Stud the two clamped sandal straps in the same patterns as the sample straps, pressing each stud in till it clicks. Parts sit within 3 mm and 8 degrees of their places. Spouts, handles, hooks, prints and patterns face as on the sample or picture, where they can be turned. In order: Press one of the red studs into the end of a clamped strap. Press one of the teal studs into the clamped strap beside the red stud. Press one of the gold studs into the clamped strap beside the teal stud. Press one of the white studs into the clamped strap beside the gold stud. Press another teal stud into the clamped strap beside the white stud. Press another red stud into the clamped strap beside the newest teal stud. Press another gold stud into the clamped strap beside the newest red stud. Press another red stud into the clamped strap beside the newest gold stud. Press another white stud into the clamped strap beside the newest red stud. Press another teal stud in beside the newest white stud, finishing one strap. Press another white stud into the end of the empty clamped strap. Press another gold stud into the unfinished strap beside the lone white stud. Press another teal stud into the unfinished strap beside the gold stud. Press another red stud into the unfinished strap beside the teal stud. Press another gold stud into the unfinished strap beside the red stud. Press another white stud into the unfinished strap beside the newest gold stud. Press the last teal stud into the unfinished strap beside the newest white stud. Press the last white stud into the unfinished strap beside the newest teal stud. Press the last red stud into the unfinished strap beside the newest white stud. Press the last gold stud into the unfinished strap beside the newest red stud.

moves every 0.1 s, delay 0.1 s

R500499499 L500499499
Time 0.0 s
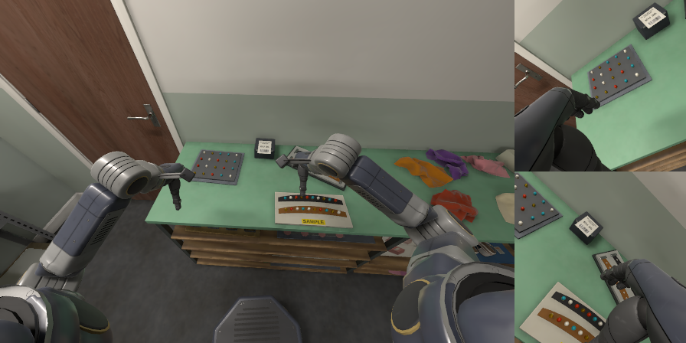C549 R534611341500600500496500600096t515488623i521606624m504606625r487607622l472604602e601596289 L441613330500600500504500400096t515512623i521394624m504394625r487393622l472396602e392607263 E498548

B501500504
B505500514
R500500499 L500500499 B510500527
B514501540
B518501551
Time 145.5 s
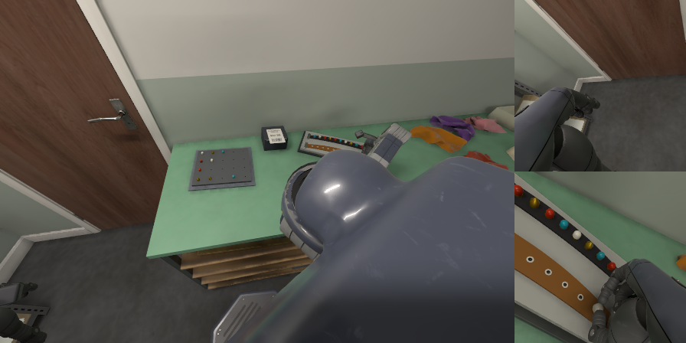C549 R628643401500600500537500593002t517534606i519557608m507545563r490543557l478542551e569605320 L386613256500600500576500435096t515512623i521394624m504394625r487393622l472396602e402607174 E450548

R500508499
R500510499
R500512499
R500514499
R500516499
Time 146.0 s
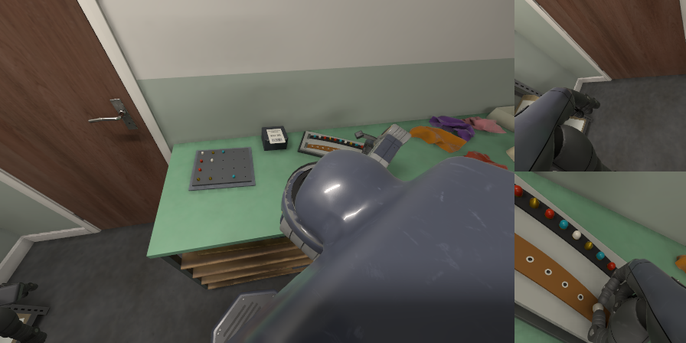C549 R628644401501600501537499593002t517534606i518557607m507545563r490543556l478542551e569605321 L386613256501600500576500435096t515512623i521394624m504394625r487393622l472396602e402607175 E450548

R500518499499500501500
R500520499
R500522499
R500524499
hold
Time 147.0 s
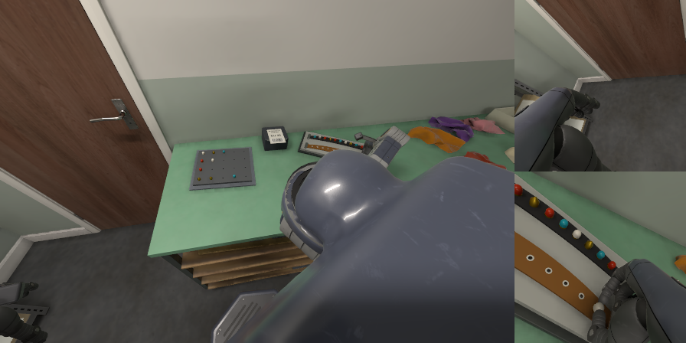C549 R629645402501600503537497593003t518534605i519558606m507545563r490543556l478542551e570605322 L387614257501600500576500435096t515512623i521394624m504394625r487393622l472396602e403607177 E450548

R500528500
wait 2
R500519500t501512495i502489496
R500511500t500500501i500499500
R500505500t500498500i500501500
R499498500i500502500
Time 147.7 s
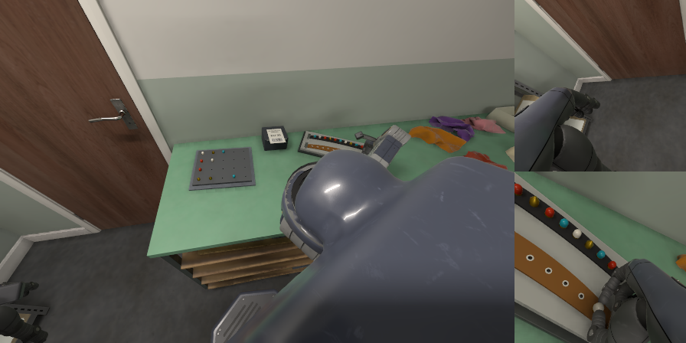C549 R628644400500600500537500593004t518533605i519558606m507545563r490543556l478542551e568605320 L386613256500600500576500435096t515512623i521394624m504394625r487393622l472396602e401606175 E450548

R499488499
R496480498t500499500
R481478495500498500500t500500501i499502500m500499503r500499502l500499502
R463482492500495500500i499502501m500499506r500497504
R452489490500494500500i499502502r500498506l501498505
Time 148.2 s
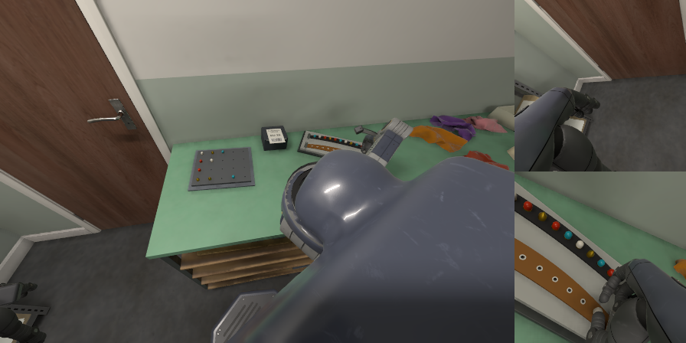C549 R616635398500600500533500594006t518532606i518561607m507544567r490541559l478541553e565610318 L386613256500600500576500435096t515512623i521394624m504394625r487393622l472396602e401607174 E450548

R448496489500494500500i500502501m499500506r500499504l500499503
R447499490500493501500m499499505l500500503
R446500490500493501500m500499504r500500502l500500502
R446500489499493500500m500500502r500500502
R446500489499492500500m500500501r500500502l500500502e482516485
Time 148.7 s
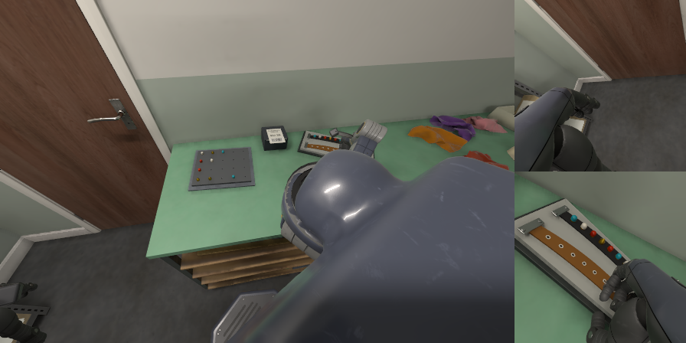C549 R590635394501600500522500598006t518532606i518563607m506543573r490540564l478540557e552623311 L386613255500600500576500435096t515512623i521394624m504394625r487393622l472396602e402607174 E450548

R446499489500492501500r500500502l501500501
R446499490500492501500m500500501r500500502
R447500490500492501500l501499501
R447500489500491501500
R447500490499491501500
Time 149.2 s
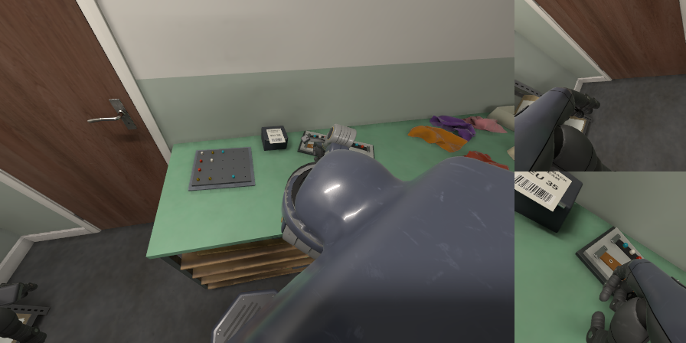C549 R559635388500600501507499600006t518532606i518563607m506543574r490540566l479539559e542629303 L386613255500600500576500435096t515512623i521394624m504394625r487393622l472396602e402607174 E450548

R447500490499492500500
R447500490500492500500
R447500489500491501500
R448500490500492501500
R447499490500492500500
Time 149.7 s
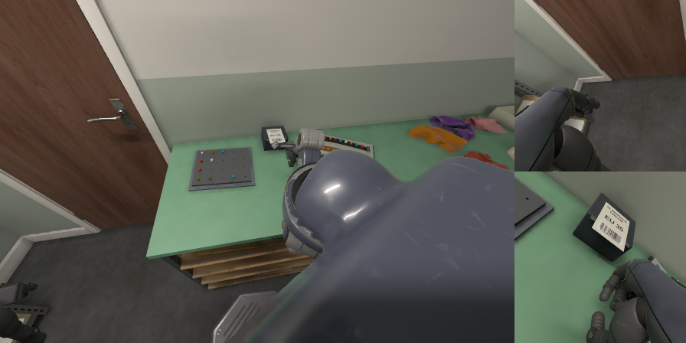C549 R527635383500600500489500599006t518532606i518563607m506543574r490540566l479539560e534633298 L386613255500600500576500435096t515512623i521394624m504394625r487393622l472396602e402607174 E450548

R447499490500492500500
R448500490500492501500e496500500
R448500490500492501500
R448499490500492500500
R447499490500493500500
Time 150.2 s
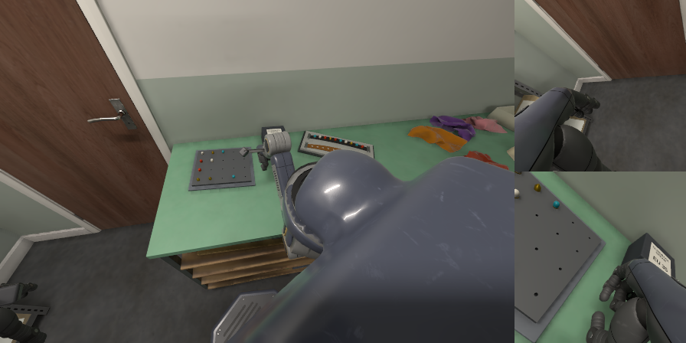C549 R500635378500600500475500597006t518532606i518563607m506543574r490540566l479539560e531633299 L386613255500600500576500435096t515512623i521394624m504394625r487393622l472396602e402607174 E450548

R447500490500493501500
R448500490500493501500
R448500490500494500500
R448500490500495500500
R448500490500495501500
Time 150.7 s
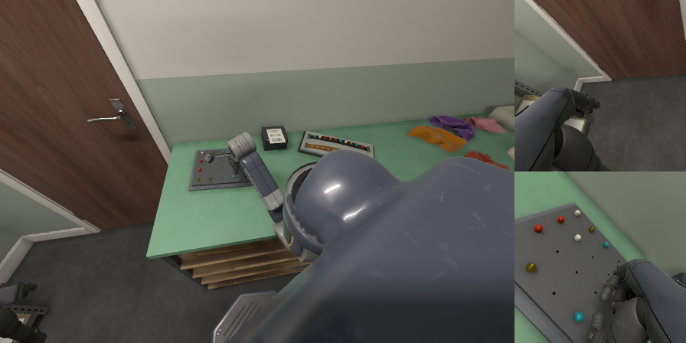C549 R470635373501600500464500593006t518532606i518563607m506543574r490540566l479539560e525630306 L386613255500600500576500435096t515512623i521394624m504394625r487393622l472396602e402607174 E450548

R450503491500497501500e486492518
R456507492e486492515
R471511494e491496506
R485513496
R495509498
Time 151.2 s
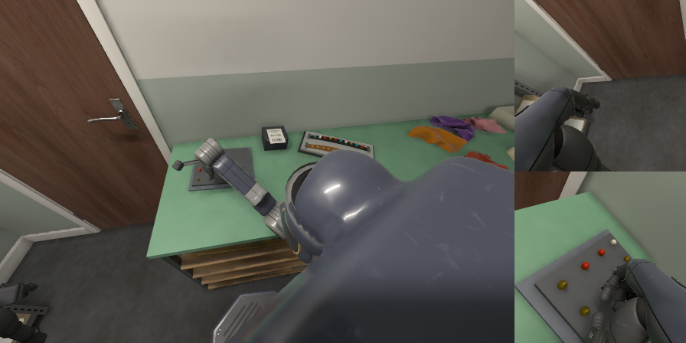C549 R449641369500600500461500592006t518532606i518563607m506543574r490540566l479539560e519628312 L386613255500600500576500435096t515512623i521394624m504394625r487393622l472396602e402607174 E450548

hold
hold
hold
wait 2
R502504500
R502509500
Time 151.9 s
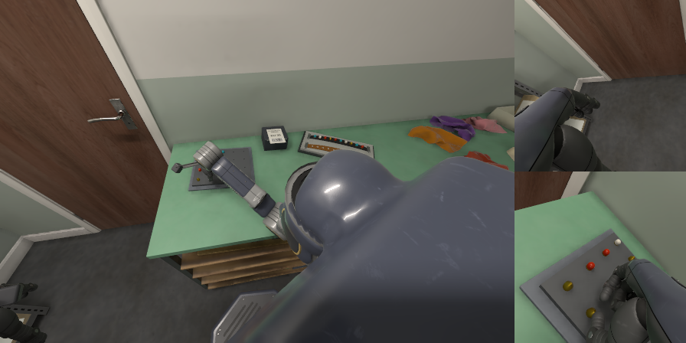C549 R449642369500600500461500592006t518532606i518563607m506543574r490540566l479539560e520628311 L386613255500600500576500435096t515512623i521394624m504394625r487393622l472396602e402607174 E450548

R502510500
R501509499t500504500i500496500
R501506499t500505500
R501503500i500496500
Rt500499500i501495500
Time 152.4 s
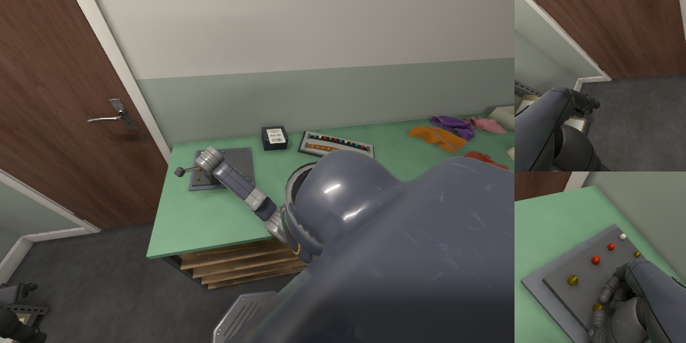C549 R450646369500600500461500592001t517535607i518559608m506543574r490540566l479539560e520629309 L386613255500600500576500435096t515512623i521394624m504394625r487393622l472396602e402607174 E450548

Rt500497500i500500501
Rt500500499i500498499m500500499r500500499
Rt500503498i500498498m500500497r500500497l500500498
Rt501504498i501496498
Rm500500497r500500497l500500497
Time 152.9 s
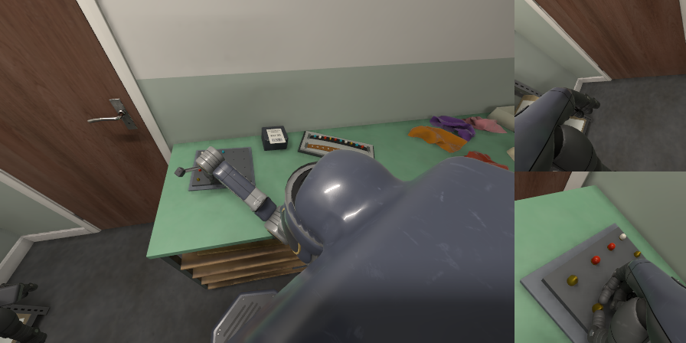C549 R450646369500600500461500592001t518534606i519558607m506543572r490540563l479539558e520629309 L386613255500600500576500435096t515512623i521394624m504394625r487393622l472396602e402607174 E450548

R500498499t500504499m500500497r500500497
R500491499i500496498m500500497l500501498
R503482500t500506498i500495498m500500497r500501498l501501498
R517476503501502500500
R532476506500504500500t501507497i501493497m500500497r500501497l500501498
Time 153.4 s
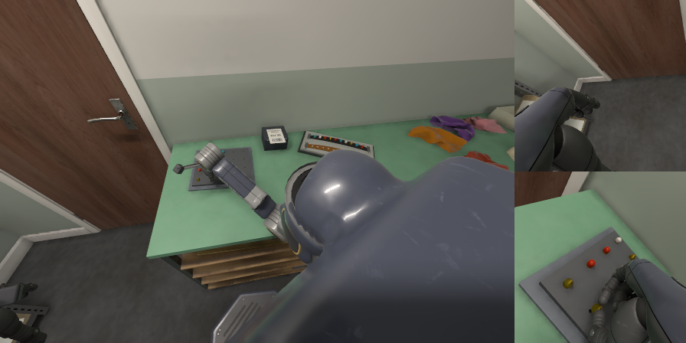C549 R455638370500600500463499593001t517535606i518557608m506543567r490541560l479540554e521628310 L386613255500600500576500435096t515512623i521394624m504394625r487393622l472396602e403607174 E450548

R544485508500505500500
R550494510500506500500m500500497r499501497l500500498
R552498510500507500500t501505498i501496498m500501498l500501498
R553499510500507499500t501504498i501497498m500501499r500501499
R553500510500507499500m500501501r500501500l500500501
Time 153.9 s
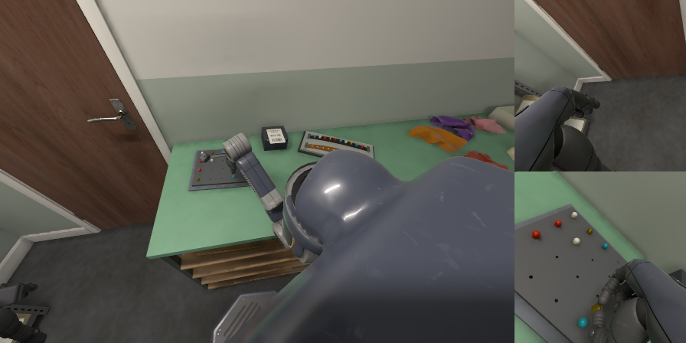C549 R482635376500600500475500597001t517534607i519557608m506544564r490542557l478542552e527632303 L386613255500600500576500435096t515512623i521394624m504394625r487393622l472396602e402607174 E450548

R552500510500507500500r500500501
R552499510500508500500m500500502e510502493
R552499510500508500500e510501496
R552500510500508500500
R552500510500508499500i500496498r500500501
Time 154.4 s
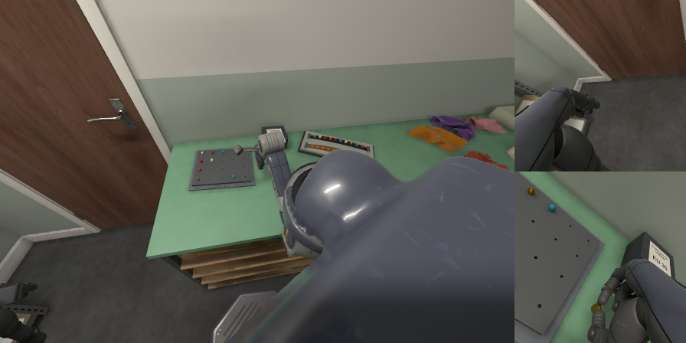C549 R511635381500600500490500600001t518534607i519557608m506544566r490542558l478541553e532633298 L386613255500600500576500435096t515512623i521394624m504394625r487393622l472396602e402607174 E450548

R552500510500508499500
R552499510500508500500m500500499r500501499l501500499
R552499510500508500500t501505498i501495498m500500498
R552499510500509500500t501506497r500501498
R552499510500509500500i501495497m500500498l500501499
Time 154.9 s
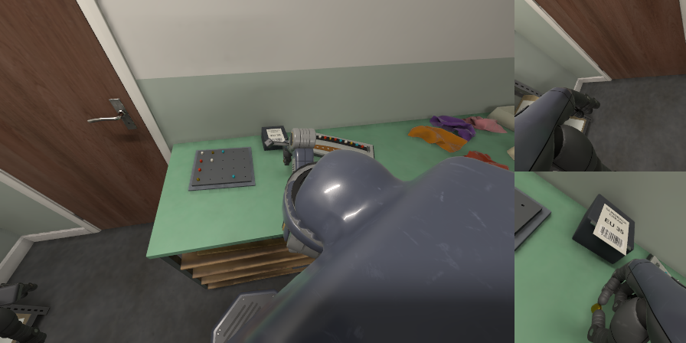C549 R537635387500600500505500600001t518534607i518557608m506544564r490543557l479541552e536632301 L386613255500600500576500435096t515512623i521394624m504394625r487393622l472396602e402607174 E450548

R552500510500508499500i501494497
R552500509500508499500t500507497m500501499e516493509
R552499509501508500500t500507496i501493496
R552499509501507500500t501508496
R552499510500507500500r500500499
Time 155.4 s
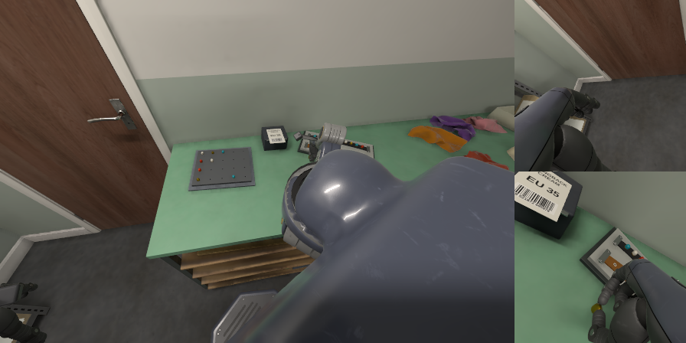C549 R569635393499600500521500598002t517534607i518557608m506545563r490543556l478542551e544628306 L386613255500600500576500435096t515512623i521394624m504394625r487393622l472396602e402607174 E450548

R552499510500508500500
R552499510501508499500
R552499509501507499500
R552499509500506499500
R552499509500506500500
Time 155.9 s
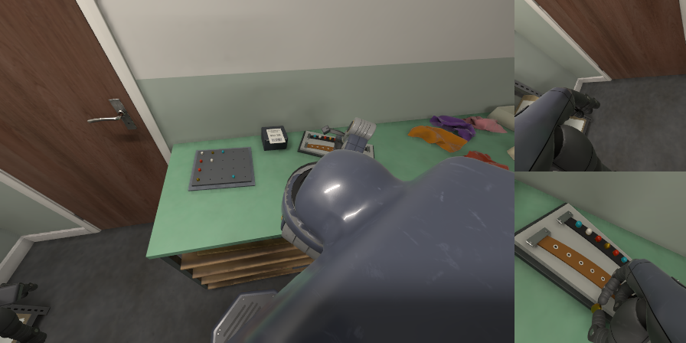C549 R598635399500600499534501594002t517534607i518557608m506545563r490543556l478542551e554619315 L386613255500600500576500435096t515512623i521394624m504394625r487393622l472396602e402607174 E450548

R551500509501505500500
R549501509501503499500
R544503508
R531506505
R518509503
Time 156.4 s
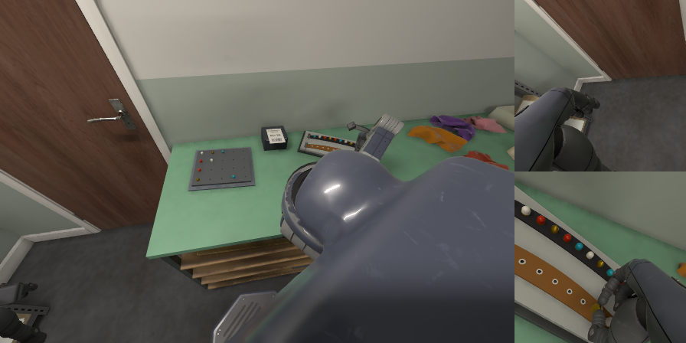C549 R620637403499600500537501593002t517534607i518557608m506545563r490543556l478542551e565607321 L386613255500600500576500435096t515512623i521394624m504394625r487393622l472396602e402607174 E450548

R508506500
hold
hold
hold
hold
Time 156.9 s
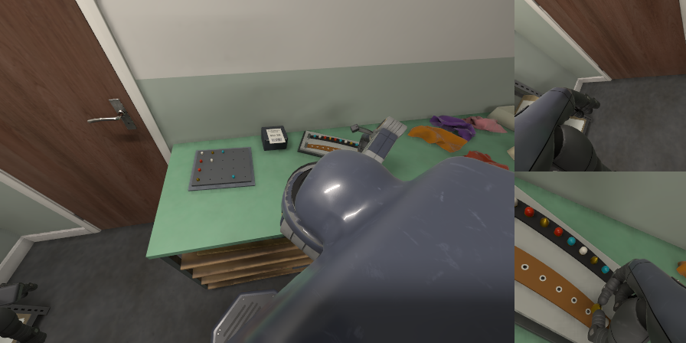C549 R622639403500600500537500593002t517534607i518557608m506545563r490543556l478542551e566606321 L386613255500600500576500435096t515512623i521394624m504394625r487393622l472396602e402607174 E450548

hold
hold
R499498499
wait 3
R500503500
R500506500
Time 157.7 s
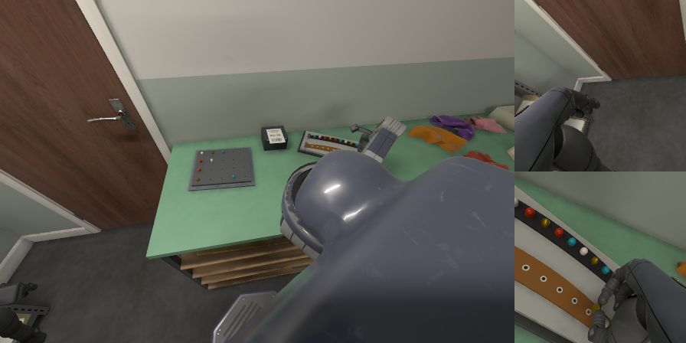C549 R622639404500600500537500593002t517534607i518557608m506545563r490543556l478542551e566606321 L386613255500600500576500435096t515512623i521394624m504394625r487393622l472396602e402607174 E450548

R500506500
R501505499t500507497i501494497
R500504499t501504498i501496498
R500504498i501497498m500499501r500500501
Ri501496498m500499502l500499501
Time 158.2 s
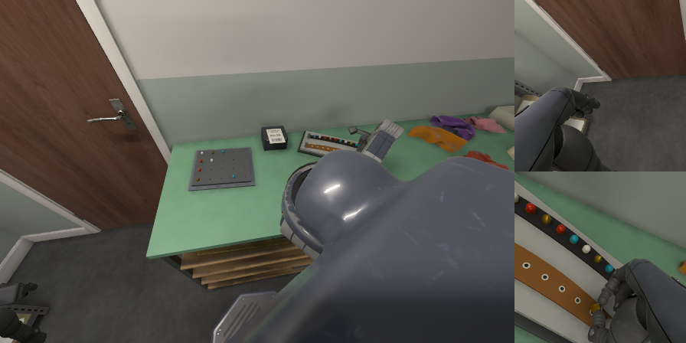C549 R622642404500600500537499593002t518534606i519557608m506545563r490543556l478542551e566606321 L386613256500600500576500435096t515512623i521394624m504394625r487393622l472396602e402607174 E450548

R500504498t500505498m500500501
Rt500506497i500495498
Rt501507497i501494497m500500499r499500499l500500499
Rt501508497i501493497m500500499
R500499498
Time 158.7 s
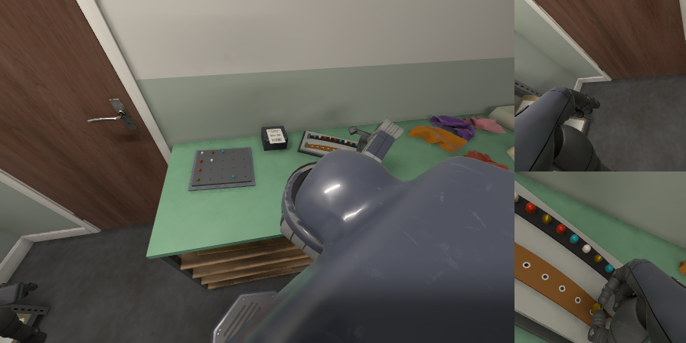C549 R622642404500600501537499593002t517534606i518557608m506545563r490542556l478541551e566606321 L386613256500600500576500435096t515512623i521394624m504394625r487393622l472396602e402607174 E450548

R500495498
R500491499t501506497i501494497
R500489499t501504498i501496498r500501500
R500492499i501497498m500500501r500500501l501500501
Rm500500502
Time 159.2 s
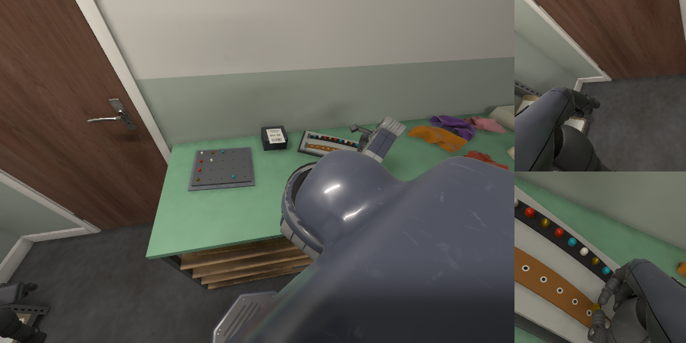C549 R622638404500600500537500593002t518535607i519557608m506545564r490543557l478541552e566606322 L386613255500600500576500435096t515512623i521394624m504394625r487393622l472396602e402607174 E450548

Rt500503498r500499502
Rl501500501
hold
R500502498
R500505498e502502496
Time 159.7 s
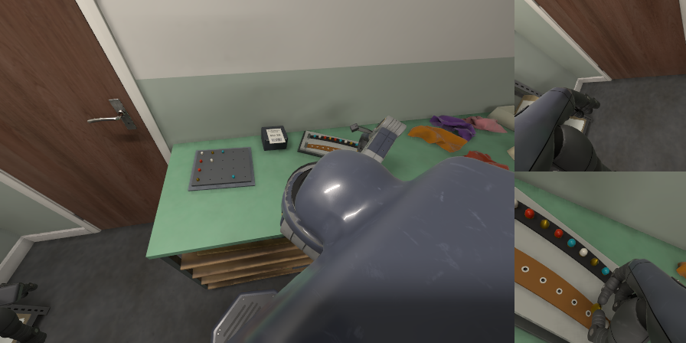C549 R622639404500600500537500593002t517534606i519557608m506545565r490542558l479541553e566606321 L386613255500600500576500435096t515512623i521394624m504394625r487393622l472396602e402607174 E450548

R501507498
R501506499
R500505499
R499504499
hold
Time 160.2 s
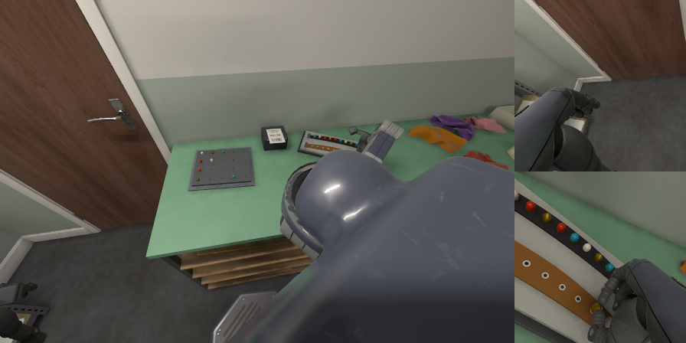C549 R622643403500600500537500593002t517534606i519557608m506545565r490542558l479541553e566607320 L386613255500600500576500435096t515512623i521394624m504394625r487393622l472396602e402607174 E450548

hold
R500499499
hold
Rt500505497i500496498m500499501l500499501
R500500499t501508496i501493497
R500501499t502511494i502491495m500500499r500501499l500500499
R500502499r500501498
